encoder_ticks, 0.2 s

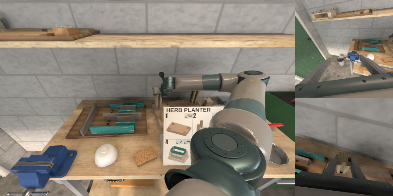R joints 76 96 -86 124 -140 67 80, 514 -650 1030, 56 -44 -70, -61 -79 0, 44. L joints 114 84 -33 140 120 -92 -136, 332 328 1397, 76 -34 -55, -42 -91 -2, 128. Torso joints 746. Base. Head -49 35. Camera 111 -67 1488, 54 -61 -57, -75 -66 0
2907,3138,1075,3464,454,2814,2956,44,3341,3007,1670,3637,3408,1002,498,128,746,0,0,2048,1494,2446

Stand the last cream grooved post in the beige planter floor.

2897,3136,1066,3462,439,2803,2969,34,3341,3008,1670,3637,3408,1002,498,128,746,0,0,2048,1496,2446
